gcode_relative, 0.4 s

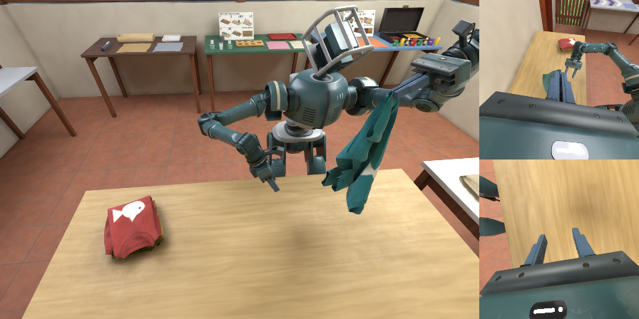R 436 -286 194, 16 50 -85, 98 1 18, 50. L 494 -29 583, 9 -86 -50, -99 -1 -17, 2. Base. Camera 956 -481 842, -71 8 -70, 11 99 1

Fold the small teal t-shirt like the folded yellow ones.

T2 G91 G1 X0.0 Y0.0 Z0.0 A0.0 B0.0 C0.0 S4.2
